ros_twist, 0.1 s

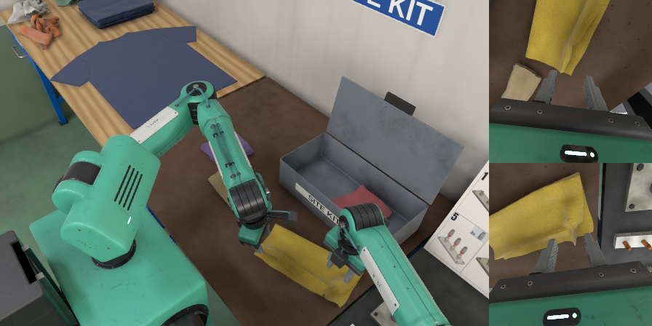R 488 -210 95, -5 6 -100, 5 -100 -6, 43. L 396 -24 101, 22 0 -98, -86 -47 -19, 43. Base. Camera -7 -480 1012, 43 55 -71, 78 -63 -2

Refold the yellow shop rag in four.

right_twist: {linear: {x: 0.022, y: 0.032, z: 0.007}, angular: {x: -0.01, y: 0.04, z: 0.07}}
right_gripper: {position: 0.047}
left_twist: {linear: {x: 0.001, y: -0.036, z: 0.011}, angular: {x: -0.16, y: -0.17, z: 0.56}}
left_gripper: {position: 0.047}
cmd_vel: {linear: {x: 0.000, y: 0.000}, angular: {z: 0.00}}
